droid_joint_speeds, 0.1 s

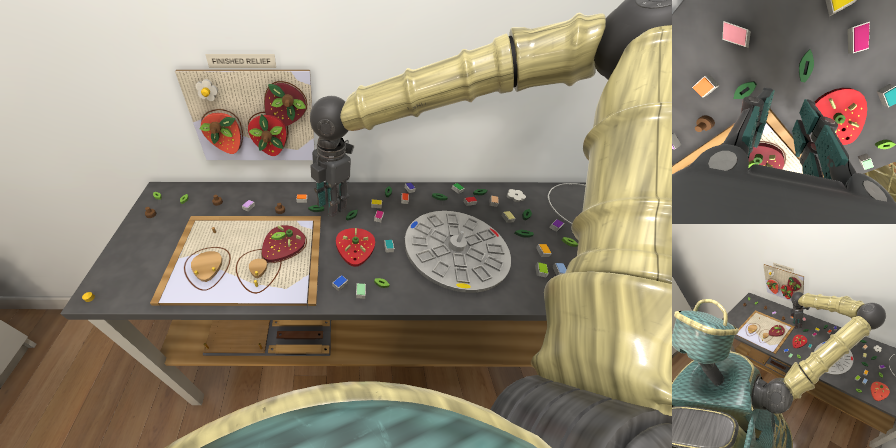R joints 123 47 47 113 105 66 -52, 683 -243 73, 0 0 -100, -96 -28 0, 37. Torso joints 561. Base. Head -22 46. Camera 125 -31 610, 64 -26 -72, -37 -93 0

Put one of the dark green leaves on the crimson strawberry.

[0.02, 0.30, -0.10, -0.10, -0.08, 0.08, -0.72, 0.67, 0.000, 0.000, 0.000, 0.00, 0.00, 0.00]
